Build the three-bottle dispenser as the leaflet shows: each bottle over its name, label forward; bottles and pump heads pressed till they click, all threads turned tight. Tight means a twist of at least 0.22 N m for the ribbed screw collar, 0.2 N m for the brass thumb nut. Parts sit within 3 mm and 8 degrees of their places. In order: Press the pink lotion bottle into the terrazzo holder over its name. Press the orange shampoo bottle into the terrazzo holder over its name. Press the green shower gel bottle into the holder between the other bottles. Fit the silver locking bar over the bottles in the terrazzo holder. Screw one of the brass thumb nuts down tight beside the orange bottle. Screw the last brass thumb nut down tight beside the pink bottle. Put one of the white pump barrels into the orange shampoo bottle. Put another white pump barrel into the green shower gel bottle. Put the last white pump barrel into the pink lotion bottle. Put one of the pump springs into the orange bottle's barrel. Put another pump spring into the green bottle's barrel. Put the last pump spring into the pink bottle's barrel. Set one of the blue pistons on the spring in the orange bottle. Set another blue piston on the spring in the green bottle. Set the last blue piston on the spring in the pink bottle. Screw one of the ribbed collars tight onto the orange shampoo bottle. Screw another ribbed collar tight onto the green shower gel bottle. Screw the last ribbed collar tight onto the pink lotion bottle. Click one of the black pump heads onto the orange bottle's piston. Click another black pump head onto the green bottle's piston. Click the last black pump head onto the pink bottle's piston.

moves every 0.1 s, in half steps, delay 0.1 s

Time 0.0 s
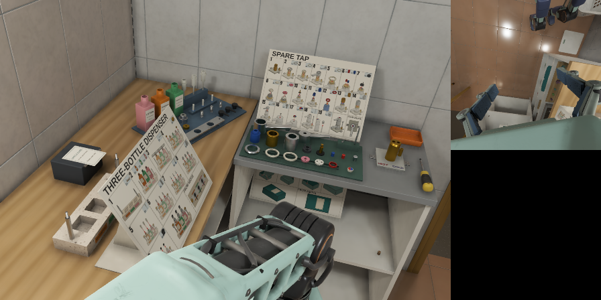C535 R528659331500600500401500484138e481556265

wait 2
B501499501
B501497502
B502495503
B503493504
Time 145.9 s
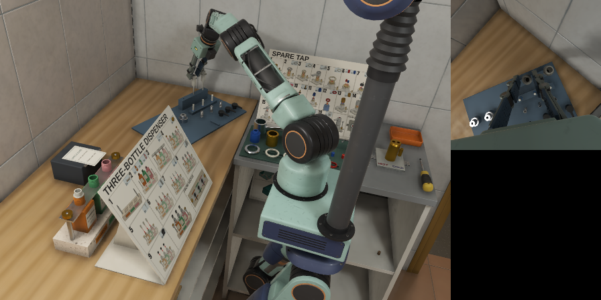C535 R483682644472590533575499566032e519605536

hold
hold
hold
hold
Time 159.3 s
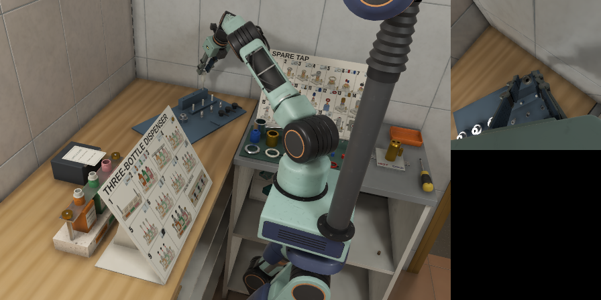C535 R493682656468586541579500561032e525608541

hold
hold
hold
hold
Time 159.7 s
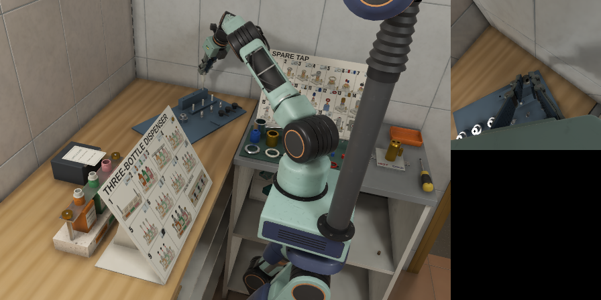C535 R493682656468585541579500561017e524608541

hold
R500494500
R500482500
R500466500
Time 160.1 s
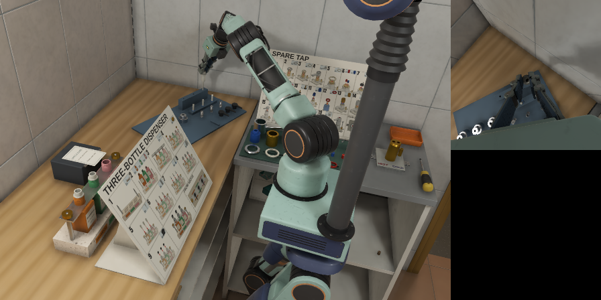C535 R493681656468585541579500561017e525607540

R502452499
R500450500
R500458500
R501474502
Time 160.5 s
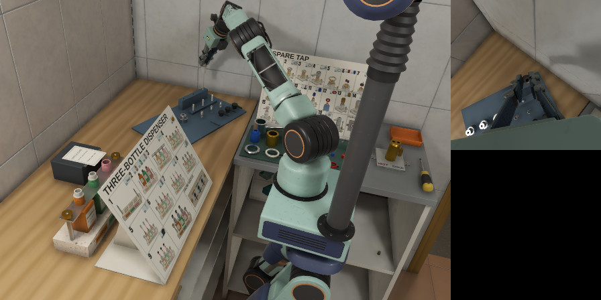C535 R493672655468585541579500561017e526605540

R500484500
R500492500
hold
hold
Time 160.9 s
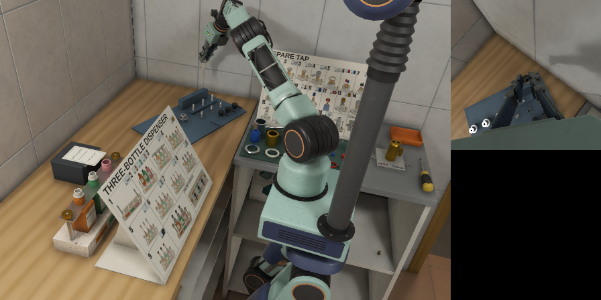C535 R493668656468585541579500561017e526604540

hold
R499488498
R496474491500496500500
R487466469500488500500
R478466444500480500500e485448461
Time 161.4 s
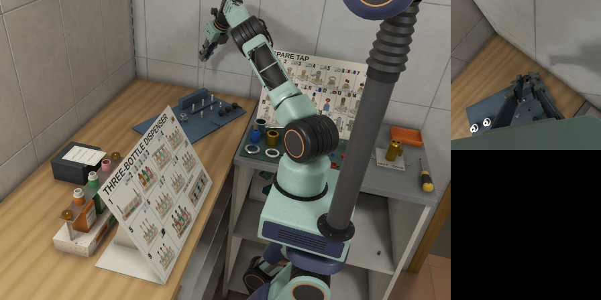C535 R492665654467585540578500563017e526600537

R468472416500470500500e483434444
R459480394498462501500
R455484384497458499500
R454486383497458499500
